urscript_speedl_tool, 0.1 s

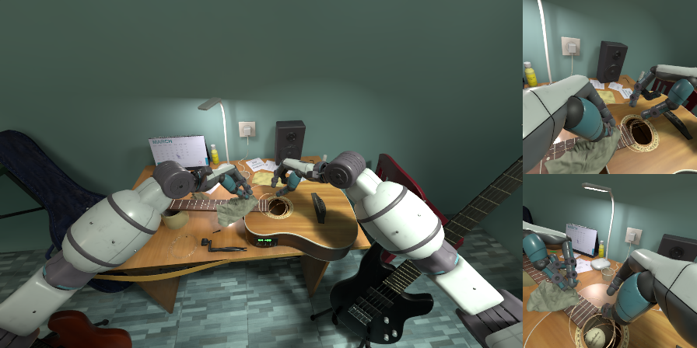R 58 481 492, -49 87 -2, -34 -18 92, 8, tips 21 38 153, 23 79 155, 9 54 93. L -49 480 467, 67 73 -9, -14 1 -99, 0, tips 13 -52 153, 25 -66 155, 9 -56 79. Base. Head -6 40. Camera 637, 0 64 76, 100 0 0

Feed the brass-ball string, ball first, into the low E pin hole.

speedl(in_tool([0.001, 0.001, 0.069, 0.00, 0.00, 0.00]), a=5) # right
rq_move(237) # right
set_thumb([0.000, 0.000, 0.000]) # right
set_index([0.000, 0.000, 0.000]) # right
set_middle([0.000, 0.000, 0.000]) # right
speedl(in_tool([0.000, 0.000, 0.000, 0.00, 0.00, 0.00]), a=5) # left
rq_move(254) # left
set_thumb([0.000, 0.000, 0.000]) # left
set_index([0.000, 0.000, 0.000]) # left
set_middle([0.000, 0.000, 0.000]) # left
set_base([0.000, 0.000, 0.00])
set_head([0.00, 0.00])
